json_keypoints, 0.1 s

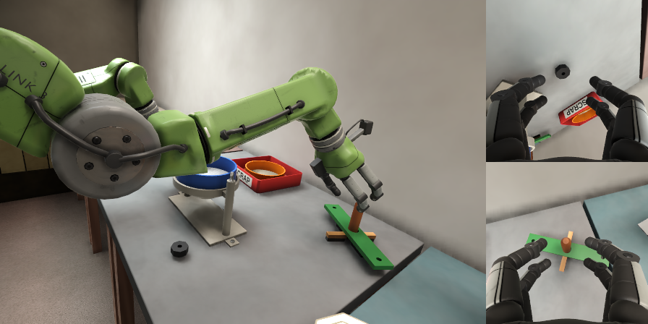R 659 -242 129, 63 -15 -76, -22 -97 1, 55, tips 18 -37 147, 18 35 146, -18 35 146, -18 -35 147. L 432 194 80, 50 -1 -87, 59 74 33, 65, tips 18 41 147, 18 -40 147, -18 -40 147, -18 40 147. Base. Camera 161 -502 355, 56 75 -34, 82 -56 11
{"right": {"points": [583.7, -224.0, 220.3, 667.4, -205.0, 128.3, 650.6, -278.4, 128.8], "thumb": [18.3, -36.7, 146.7], "index": [18.4, 34.6, 146.4], "middle": [-18.4, 34.5, 146.3], "ring": [-18.4, -34.6, 146.6]}, "left": {"points": [371.9, 194.8, 184.5, 456.7, 225.4, 94.6, 406.8, 162.6, 66.3], "thumb": [18.4, 40.9, 146.8], "index": [18.4, -40.2, 146.5], "middle": [-18.4, -40.1, 146.9], "ring": [-18.4, 40.0, 146.8]}, "base": [0.0, 0.0, 0.000]}

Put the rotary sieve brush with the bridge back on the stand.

{"right": {"points": [583.0, -223.7, 219.9, 667.2, -204.4, 128.4, 650.4, -277.9, 128.6], "thumb": [18.3, -36.2, 146.8], "index": [18.4, 35.2, 146.6], "middle": [-18.4, 35.3, 146.4], "ring": [-18.4, -35.4, 146.6]}, "left": {"points": [372.0, 194.6, 184.4, 456.9, 225.4, 94.5, 406.9, 162.3, 66.2], "thumb": [18.4, 40.7, 146.8], "index": [18.4, -40.1, 146.6], "middle": [-18.4, -40.5, 146.9], "ring": [-18.4, 40.3, 146.8]}, "base": [0.2, -0.1, 0.000]}
